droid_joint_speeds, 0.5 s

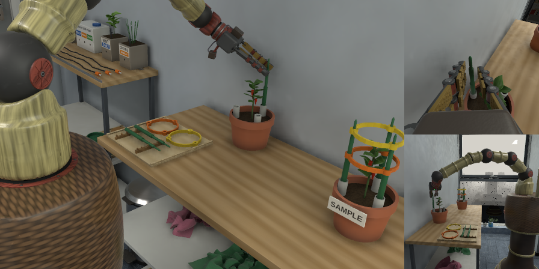R joints -28 55 23 42 -62 67 112, 872 200 1057, 50 -65 -57, -80 -60 -1, 24. Torso joints 323. Camera -160 -783 1501, 56 70 -44, 79 -61 3

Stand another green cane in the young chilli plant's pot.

[-0.07, -0.12, 0.01, 0.08, 0.09, 0.05, -0.02, 0.82, 0.000]
